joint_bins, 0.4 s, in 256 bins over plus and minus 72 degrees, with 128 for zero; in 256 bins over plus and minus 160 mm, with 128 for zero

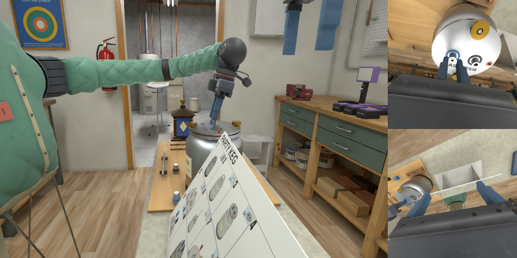R joints 118 36 -97 96 -67 97 -120, 766 -121 1223, 0 0 -100, 0 -100 0, 110. L joints 93 53 -84 114 109 -102 -109, 651 225 1032, -25 -3 -97, 11 -99 0, 20. Torso joints 602. Base. Camera 598 -499 1189, -2 96 -27, 100 2 1

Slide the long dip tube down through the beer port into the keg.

128 128 128 128 128 128 128 255 131 130 128 130 130 127 133 46 130 128 128 128
